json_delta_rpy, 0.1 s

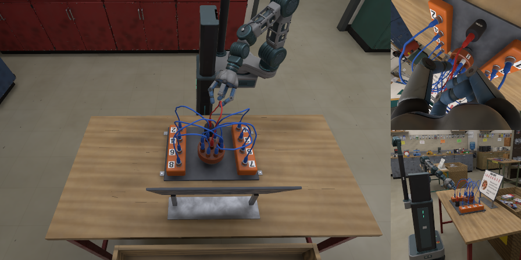R -122 -415 234, -37 -63 -68, 89 -46 -6, 23, tips 0 -26 157, -15 0 130, 0 16 158, 23 0 97. Base. Camera -243 -1184 990, 1 62 -78, 100 -1 0

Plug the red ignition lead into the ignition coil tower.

{"arm": {"position": {"x": -2.3, "y": 17.1, "z": 0.1}, "rotation": {"roll": -1.0, "pitch": -0.5, "yaw": 1.9}}}
